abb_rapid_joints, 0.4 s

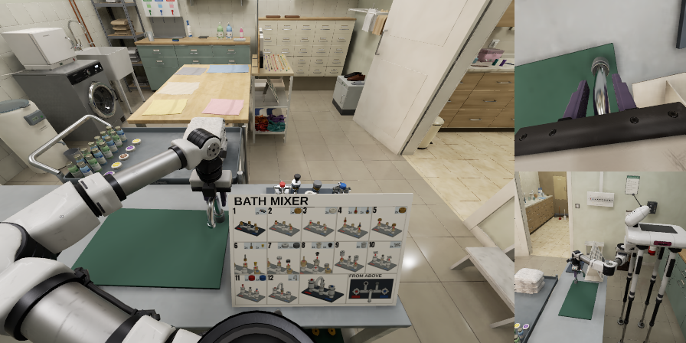R joints -75 99 89 116 83 86 -39, 669 129 967, 3 1 -100, -3 -100 -1, 37. Torso joints 663. Base. Camera 254 0 1462, 75 0 -66, 0 -100 0
MoveAbsJ [-75.1,99.1,88.6,115.5,82.6,86.2,-38.7], vmax, fine, tool0;
g_MoveTo 36.8;
Set_torso [662.8];
Set_base [0.0,0.0,0.0];

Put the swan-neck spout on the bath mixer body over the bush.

g_MoveTo 9.8;
Set_base [0.1,0.0,0.0];
